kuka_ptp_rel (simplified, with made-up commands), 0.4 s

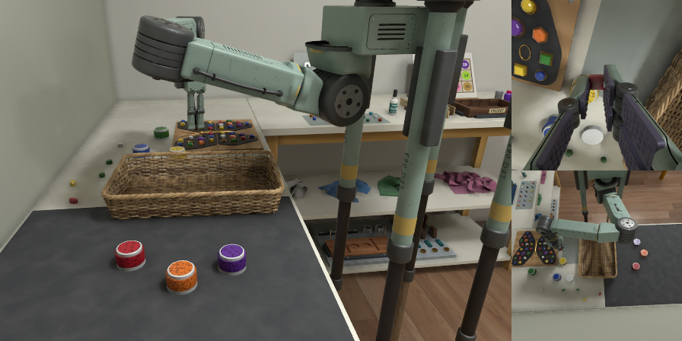R joints -11 106 83 117 72 90 61, 504 -319 114, 1 1 -100, -21 98 1, 14. Torso joints 610. Base. Camera 562 775 437, -19 -90 -40, -98 21 0

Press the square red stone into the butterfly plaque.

PTP_REL {A1 14.56, A2 0.08, A3 2.59, A4 -4.16, A5 0.93, A6 -0.92, A7 -0.83}
GRIP(0.3)
